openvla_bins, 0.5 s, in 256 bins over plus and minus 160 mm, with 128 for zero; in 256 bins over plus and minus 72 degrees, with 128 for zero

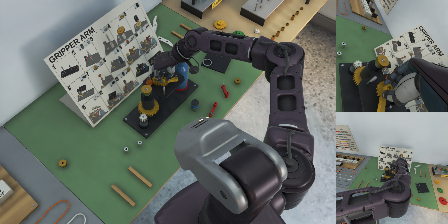R -15 -112 1069, -3 51 86, -100 -4 -1, 8, tips 13 27 105, 20 48 106, 6 48 106, -8 35 52, -18 33 47. Base. Camera 1022, 0 -53 -85

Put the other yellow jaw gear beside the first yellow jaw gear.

128 129 130 128 128 128 12 128 128 127 128 128 128 128 128 128 128 128 129 128 128 129 128 128 128
